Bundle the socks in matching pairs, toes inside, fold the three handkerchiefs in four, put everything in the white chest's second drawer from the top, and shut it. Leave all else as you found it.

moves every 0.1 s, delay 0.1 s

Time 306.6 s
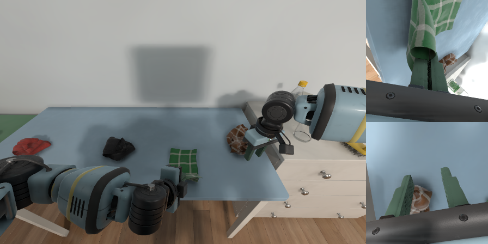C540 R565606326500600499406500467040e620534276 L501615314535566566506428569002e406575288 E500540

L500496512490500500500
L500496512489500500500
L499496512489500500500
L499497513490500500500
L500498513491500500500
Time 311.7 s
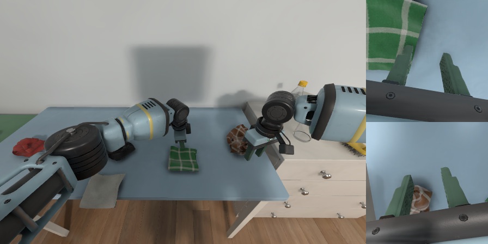C540 R565606326500600499406500467040e620534276 L500626362510599514497486599040e442561299 E500540

L500488480496501503500
L501492467492502506500
L502494460491502507500
L501494462491501506500e496494501
L500496476494501504500
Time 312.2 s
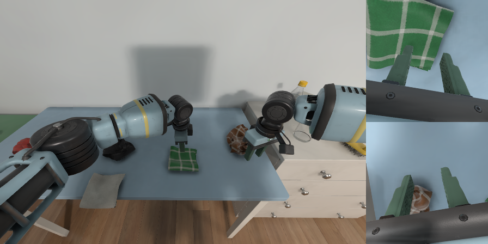C540 R565606326500600499406499467040e620534276 L500620349503600505500495600040e438558300 E500540

L500499491
hold
hold
L501507503
L501514505
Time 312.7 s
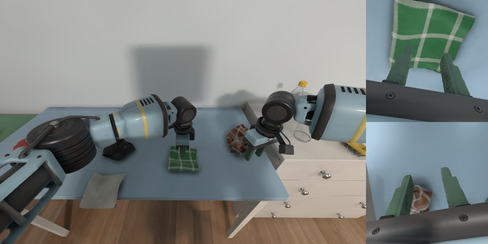C540 R565606326500600499406500467040e620534276 L500619343500600500501500600040e437557300 E500540

L501518505
L501518505
L501517505
L501516505500500500500
L500510504
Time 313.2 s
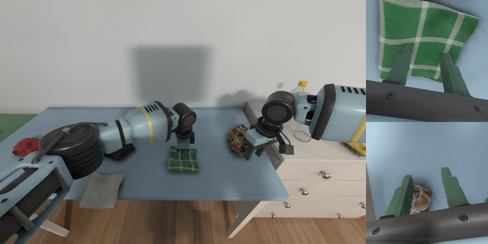C540 R565606326500600499406500467040e620534276 L501628346500600500501500600040e441561299 E500540

hold
hold
hold
hold
L500501500
L500502500
